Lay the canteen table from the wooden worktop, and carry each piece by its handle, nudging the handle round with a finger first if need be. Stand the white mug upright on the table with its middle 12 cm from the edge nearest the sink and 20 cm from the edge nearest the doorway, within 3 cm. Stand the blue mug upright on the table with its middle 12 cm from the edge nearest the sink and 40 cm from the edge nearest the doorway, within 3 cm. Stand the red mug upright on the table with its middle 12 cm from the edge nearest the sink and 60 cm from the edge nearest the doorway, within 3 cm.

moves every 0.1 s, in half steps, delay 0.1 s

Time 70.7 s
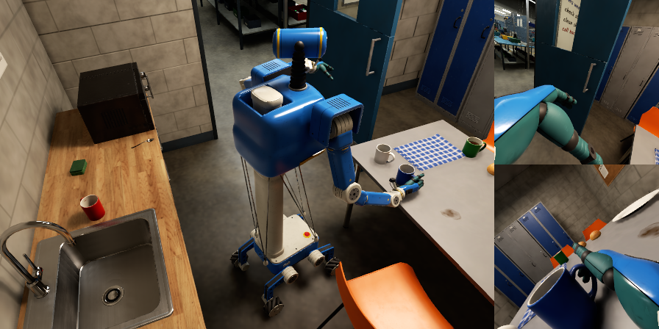C541 R696811569528512595596498472000t565596580i522567597m505569602e593765507 L610723706580559486483500402096t515512623i521394624m504394625e488723686

R539488466
R535478448497500501500
R525450445492500502500
R516420454484500505500
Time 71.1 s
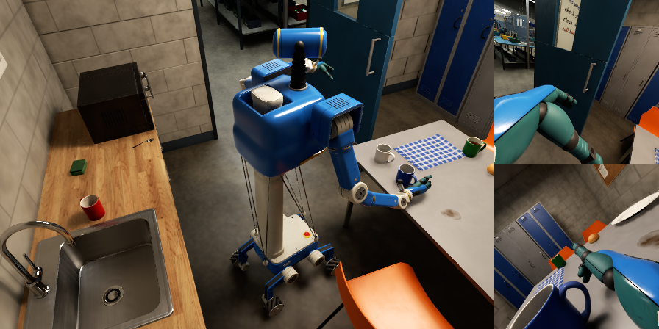C541 R703808563528514595596498472000t565596580i522567597m505569602e599763504 L610723706579559486482500402096t515512623i521394624m504394625e488723686

R508392464480500507500
R504382472477500508500
R494382494477500508500
R481388519480498507500
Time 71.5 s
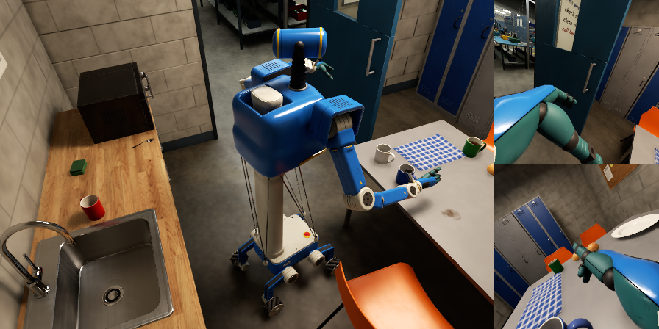C541 R705789556527528592596499472000t565596580i522567597m505569602e599754484 L610723706580559486482500402096t515512623i521394624m504394625e488723686

R462406550483498507500e534436441
R447424571486498504500e530458471
R441434584490498501500
R441434586492496502500
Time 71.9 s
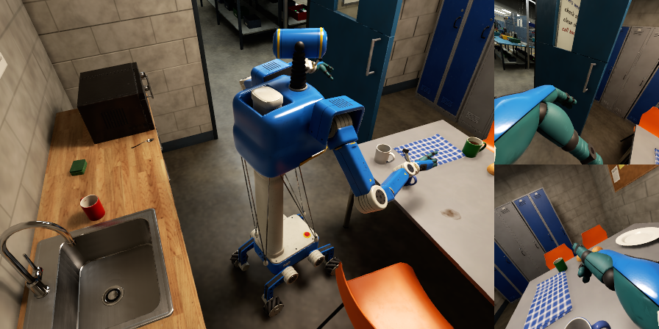C541 R697772566525539589596500473000t565596580i522567597m505569602e605741471 L610723705580559486483500402096t515512623i521394624m504394625e488723686

R442438585492496502500
R442438585490496501500e542496523
R441438584490496501500e546502532
R441436584490496501500e551504544
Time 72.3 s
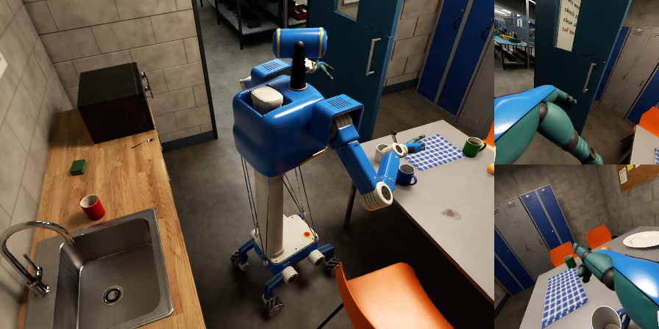C541 R686761583523545587597500475000t565596580i522567597m505569602e611741474 L610723706580559486483500402096t515512623i521394624m504394625e488723686

R441438584492496502500e550512559
R441436586492496502500e552516572
R442438585491496504500e552520583
R443438583489498503500e551518594
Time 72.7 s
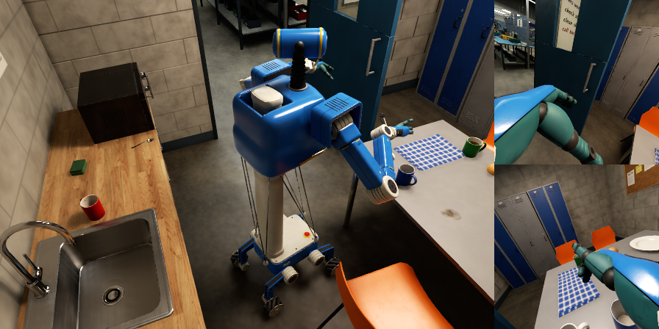C541 R676751597521549584597500476000t565596580i522567597m505569602e620743484 L610723706580559486483500402096t515512623i521394624m504394625e488723686

R445442575490498501500e546514596
R451448569492498502500e540508595
R458458557495496502500e533504582
R466464545495498502500
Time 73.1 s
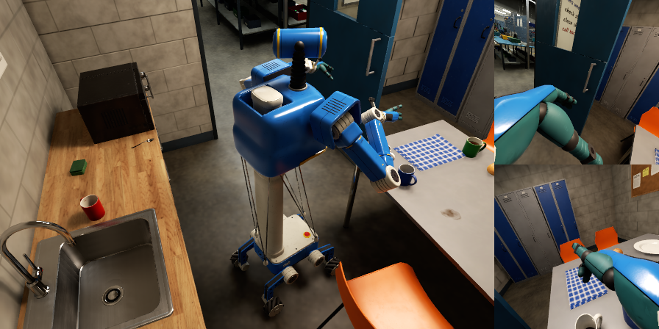C541 R665739614518555581598500478000t565596580i522567597m505569602e629746502 L610723706580559486483500402096t515512623i521394624m504394625e488723686

R479478525
hold
hold
hold
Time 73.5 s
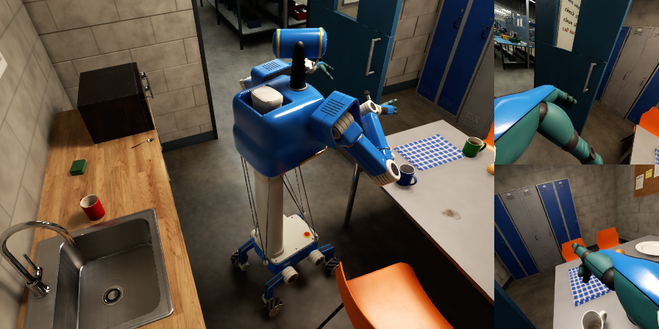C541 R661736619518557580598500478000t565596580i522567597m505569602e633746511 L610723706580559486483500402096t515512623i521394624m504394625e488723686

hold
hold
R501498498
hold
hold
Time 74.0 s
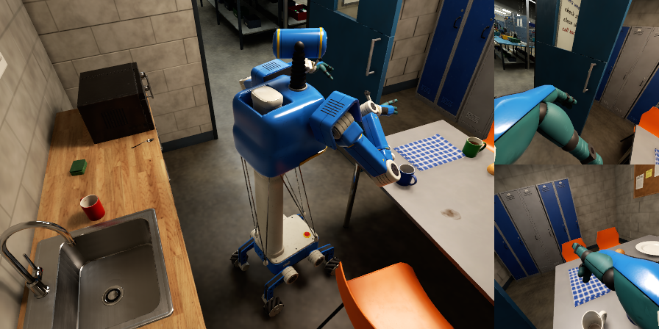C541 R662736619518557580598500478000t565596580i522567597m505569602e633746511 L610723706580559486483500402096t515512623i521394624m504394625e488723686

hold
B500500499
B499500496
R501498498 B498500491
B496501486
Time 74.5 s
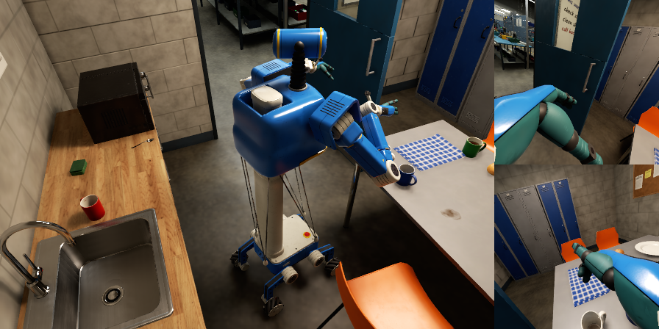C541 R662736619518557580598500478000t565596580i522567597m505569602e632746511 L610723705579559485482500402096t515512623i521394624m504394625e488723686

R500496496 B495501482
B494501477
B494501472
B492502468
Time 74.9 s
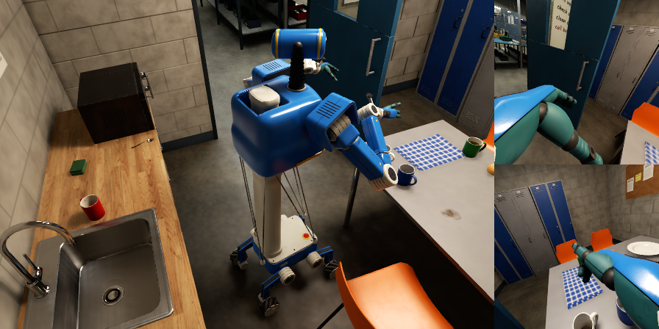C541 R663736610523557579596500472000t565596580i522567597m505569602e628746505 L617723700578559480476500403096t515512623i521394624m504394625e493723687

B491502464
B490503459
B489503454
B487503450
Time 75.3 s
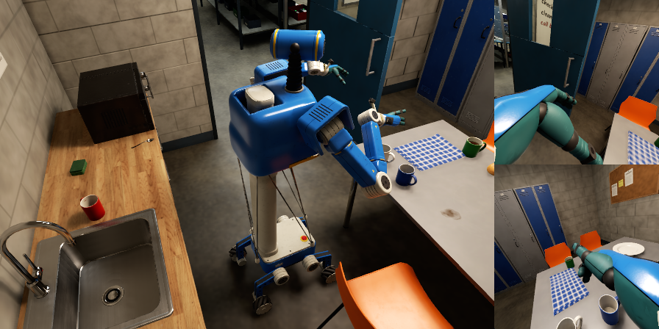C541 R664736594531557576592500462000t565596580i522567597m505569602e618746494 L628723688576559472466500406096t515512623i521394624m504394625e503723690

B486503446
B486503443
B486503440
B484504436
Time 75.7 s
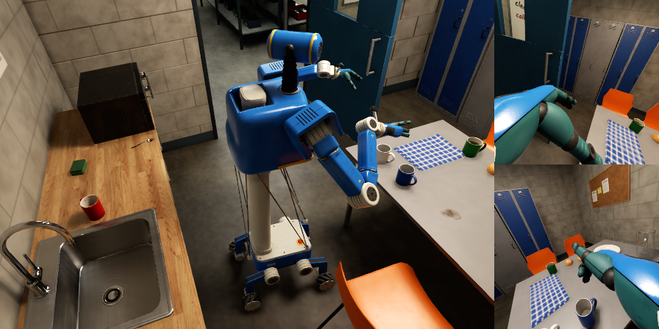C541 R661736571543557570585500447000t565596580i522567597m505569602e601746480 L641723670570559460451500413096t515512623i521394624m504394625e517723691

B483504432
B482505428
B482505427
B481505424
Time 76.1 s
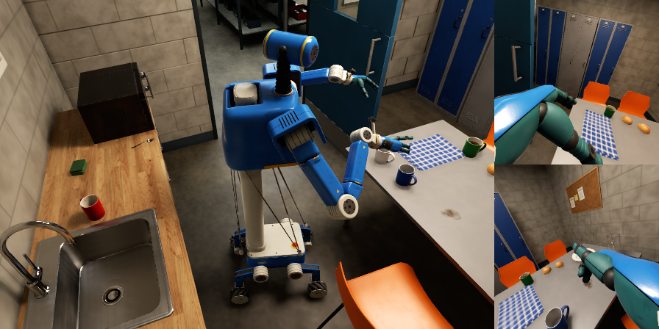C541 R653736543556557560573500432000t565596580i522567597m505569602e577746467 L653723644561559447435500424096t515512623i521394624m504394625e536723690

B481505420
B480505418
B479505416
B479505415
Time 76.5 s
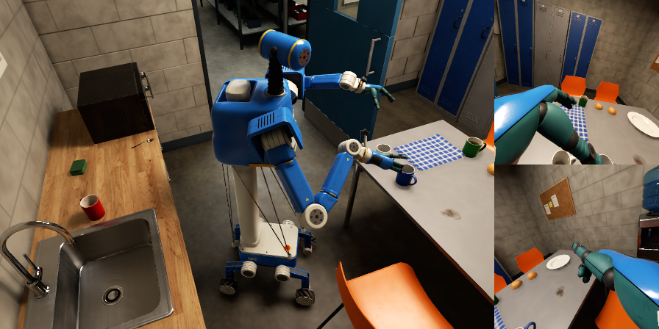C541 R638736513568557545555500417000t565596580i522567597m505569602e546746457 L661723612547559434419500441096t515512623i521394624m504394625e557723684

B479506413
B478506411
B478506410
B478506410
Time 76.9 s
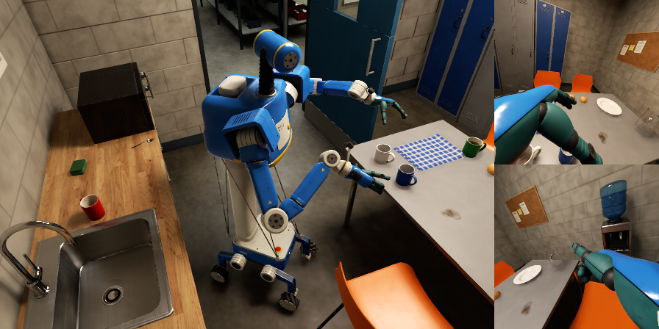C541 R616736489577557529535500407000t565596580i522567597m505569602e510746455 L660723580532559426408500461096t515512623i521394624m504394625e577723671

B478506409
B478506410
B478506409
B478506410
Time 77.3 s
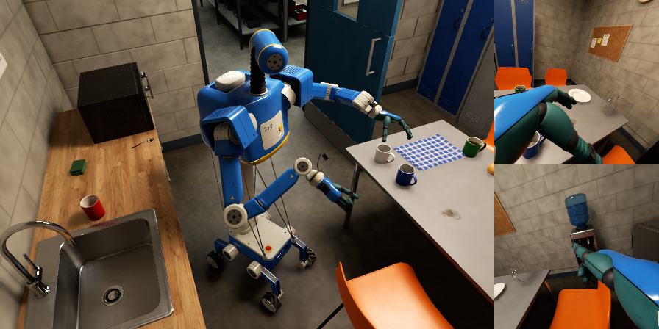C541 R581736465582557505507500400000t565596580i522567597m505569602e473746462 L649723539508559420401500489096t515512623i521394624m504394625e595723654

B478506409
B478506411
B478506411
B478506413
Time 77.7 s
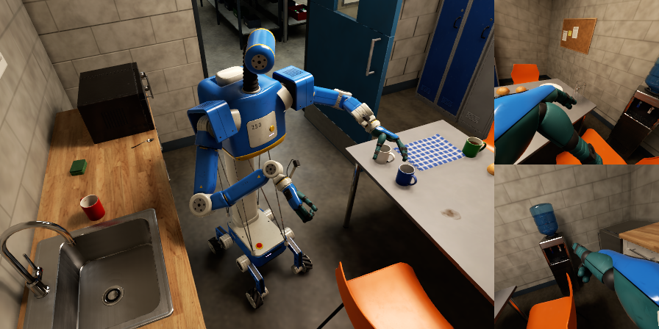C541 R544736454580557484480500402000t565596580i522567597m505569602e440746479 L630723507487559420401500516096t515512623i521394624m504394625e607723632

B479506413
B480506416
B480505418
B480505421
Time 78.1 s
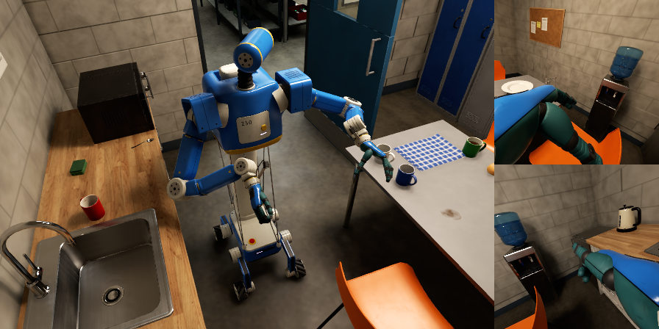C541 R508736452574557464457500410000t565596580i522567597m505569602e413746502 L604723483468559426408500540096t515512623i521394624m504394625e613723609

B481505423
B482505425
B482504428
B483504431
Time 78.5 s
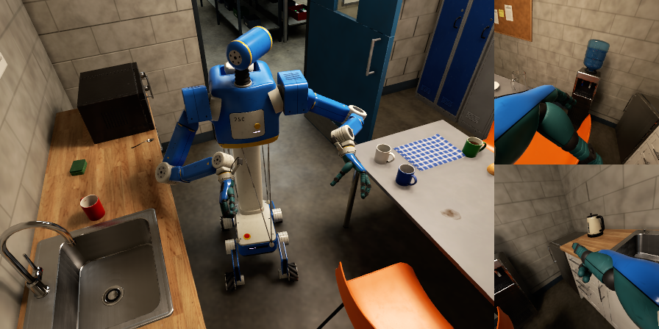C541 R477736458564557449438500422000t565596580i522567597m505569602e394746529 L577723467452559435419500559096t515512623i521394624m504394625e614723587

B484504434
B485504437
B485504441
B486503445
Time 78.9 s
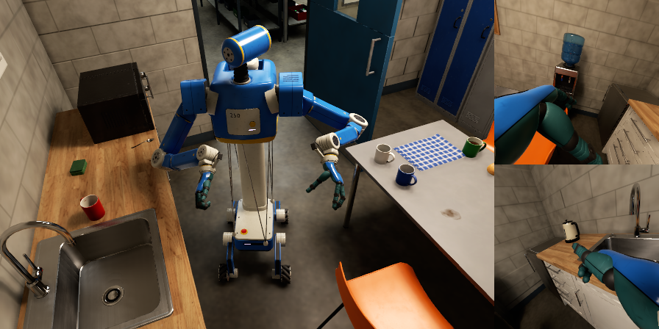C541 R454736467555557439426500433000t565596580i522567597m505569602e384746554 L555723459442559444430500572096t515512623i521394624m504394625e610723569

B487503449
B489503453
B490503457
B491502461
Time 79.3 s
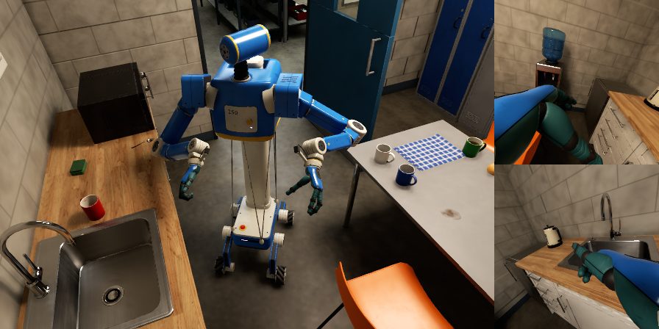C541 R434736480544557431416500447000t565596580i522567597m505569602e379746575 L532723455434559454443500582096t515512623i521394624m504394625e605723556

B491501466
B493501471
B494501475
B495501480
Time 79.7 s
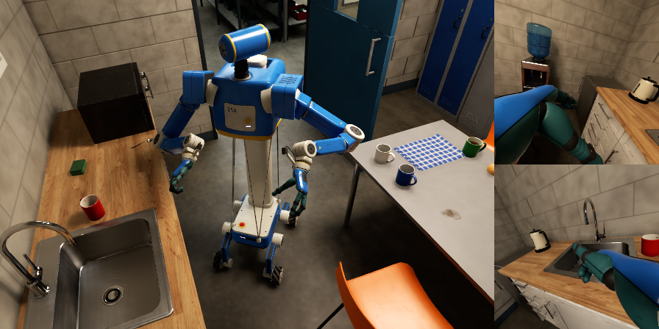C541 R424736488538557427411500454000t565596580i522567597m505569602e377746589 L519723454430559460450500587096t515512623i521394624m504394625e600723547

B496501485
B497501490
B499500495
hold
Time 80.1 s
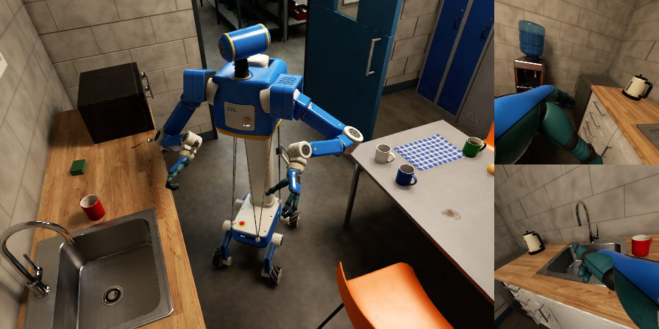C541 R419736492534557425409500459000t565596580i522567597m505569602e377746596 L512723455428559464455500589096t515512623i521394624m504394625e598723544

hold
hold
hold
hold
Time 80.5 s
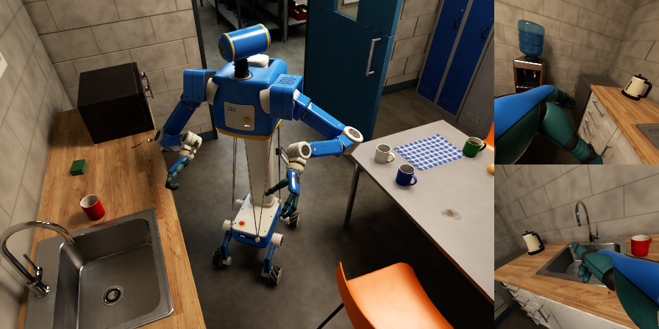C541 R418736492534557425409500459000t565596580i522567597m505569602e377746596 L512723454428559464455500589096t515512623i521394624m504394625e598723543

R479498505500504500500
R456500506500506500500
R430504507500510500500
R416504509500512500500e472484539
R403506511500514500500e468480542
